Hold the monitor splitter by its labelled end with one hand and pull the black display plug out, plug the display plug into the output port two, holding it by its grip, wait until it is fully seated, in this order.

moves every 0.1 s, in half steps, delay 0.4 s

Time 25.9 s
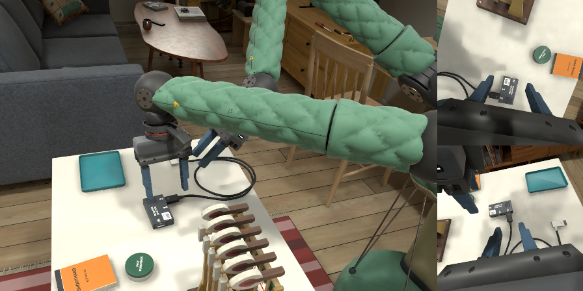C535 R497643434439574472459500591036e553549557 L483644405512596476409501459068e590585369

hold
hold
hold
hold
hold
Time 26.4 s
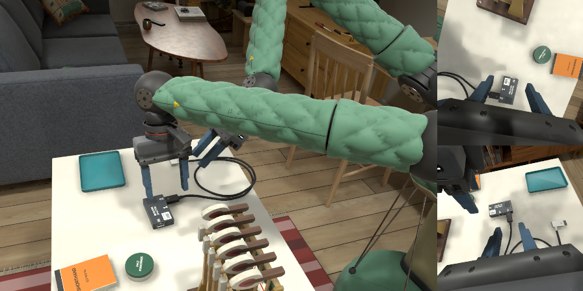C535 R497643434439574472459500591036e553549557 L483644405512596476409501459068e590585369

hold
hold
hold
hold
hold
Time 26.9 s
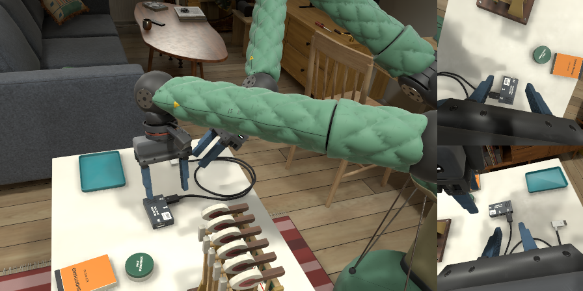C535 R497643434439574472459500591036e553549557 L483644405512596476409501459068e590585369

done
